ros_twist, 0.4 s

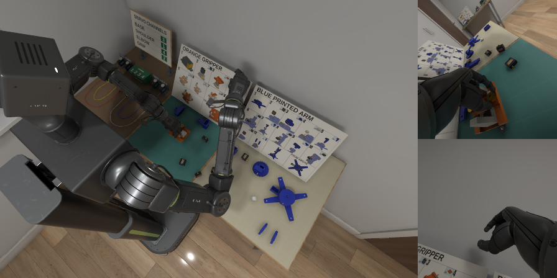R 583 -146 391, 63 56 -54, 68 -7 73, 11, tips 13 23 104, 13 56 105, 6 36 62, -9 33 56, -18 34 49. L 348 26 77, 0 0 -100, -16 99 0, 5, tips 1 -27 104, 24 -51 106, 6 -37 63, -9 -34 56, -18 -34 51. Base. Camera 80 -445 1049, 32 29 -90, 61 -79 -4

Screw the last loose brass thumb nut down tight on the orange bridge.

right_twist: {linear: {x: 0.000, y: 0.000, z: 0.000}, angular: {x: 0.00, y: 0.00, z: 0.00}}
right_gripper: {position: 0.011}
right_thumb: {thumb_x: 0.000, thumb_y: 0.000, thumb_z: 0.000}
right_index: {index_x: 0.000, index_y: 0.000, index_z: 0.000}
right_middle: {middle_x: 0.000, middle_y: 0.000, middle_z: 0.000}
right_ring: {ring_x: 0.000, ring_y: 0.000, ring_z: 0.000}
right_little: {little_x: 0.000, little_y: 0.000, little_z: 0.000}
left_twist: {linear: {x: 0.000, y: 0.000, z: 0.000}, angular: {x: 0.00, y: 0.00, z: 0.00}}
left_gripper: {position: 0.005}
left_thumb: {thumb_x: 0.022, thumb_y: -0.012, thumb_z: -0.004}
left_index: {index_x: -0.018, index_y: 0.013, index_z: -0.004}
left_middle: {middle_x: 0.000, middle_y: 0.000, middle_z: 0.000}
left_ring: {ring_x: 0.000, ring_y: 0.000, ring_z: 0.000}
left_little: {little_x: 0.000, little_y: 0.000, little_z: 0.000}
cmd_vel: {linear: {x: 0.000, y: 0.000}, angular: {z: 0.000}}
